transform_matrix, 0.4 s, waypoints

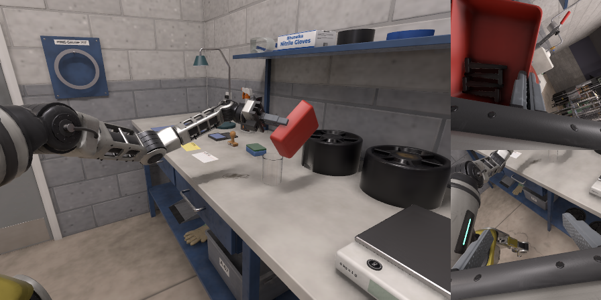R 288 -47 1266, -11 81 -58, 99 13 -1, 110. L 463 623 1127, 94 -34 -9, -18 -70 69, 2. Camera 480 -103 1287, -25 91 -33, 96 26 -2
right matrix: -0.069 0.992 -0.110 0.288 0.577 0.129 0.806 -0.047 0.814 -0.008 -0.581 1.266; gripper: 0.110
left matrix: 0.296 -0.182 0.938 0.463 0.631 -0.699 -0.335 0.623 0.717 0.691 -0.092 1.127; gripper: 0.002

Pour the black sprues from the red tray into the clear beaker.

right matrix: -0.068 0.992 -0.110 0.288 0.577 0.129 0.806 -0.047 0.814 -0.008 -0.581 1.266
left matrix: 0.235 -0.244 0.941 0.452 0.683 -0.647 -0.338 0.630 0.692 0.722 0.015 1.129; gripper: 0.000
